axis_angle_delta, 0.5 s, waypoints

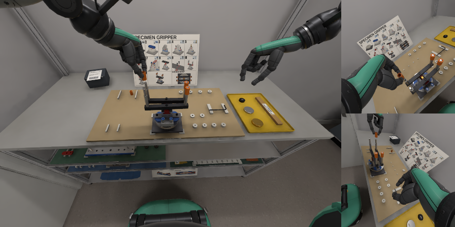R 475 -289 248, -24 24 -94, 71 71 0, 11, tips 15 29 124, 15 65 126, 7 44 74, -10 40 66, -21 40 59. L 501 67 267, -8 -25 -96, -97 26 1, 4, tips 15 -33 124, 16 -59 125, 7 -45 63, -10 -42 56, -22 -42 51. Base. Head -3 40. Camera 147 -5 455, 67 -4 -75, -5 -100 1

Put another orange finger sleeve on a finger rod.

right position: 0.1 0.1 0.0; gripper: 1.1; thumb: 0.0 0.1 0.0; index: 0.0 0.0 0.0; middle: 0.0 0.0 0.0; ring: 0.0 0.0 -0.1; little: 0.0 0.0 -0.1
left position: -0.3 -0.3 -0.1; rotation: -0.54 0.57 -0.62 0.3; gripper: 0.0; thumb: 0.2 -1.0 -0.3; index: 0.1 0.9 -0.3; middle: 0.0 0.1 0.0; ring: 0.0 -0.1 -0.1; little: 0.1 0.1 0.0
